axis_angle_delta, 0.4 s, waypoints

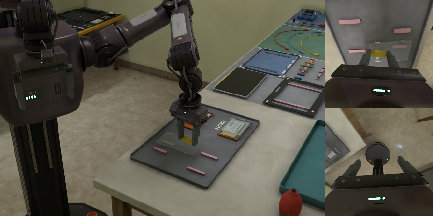R 380 -50 309, 0 0 -100, 0 -100 0, 110. L 392 376 53, 1 -1 -100, -95 -32 -1, 46. Base. Camera 1278 -266 785, -74 45 -49, 52 86 1

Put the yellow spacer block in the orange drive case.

right position: 0.1 -0.1 0.0; rotation: 0.57 -0.82 0.04 0.1
left position: -7.1 4.9 -0.7; rotation: 0.08 0.11 0.99 4.7; gripper: 4.1
base: 0.0 0.0 0.0
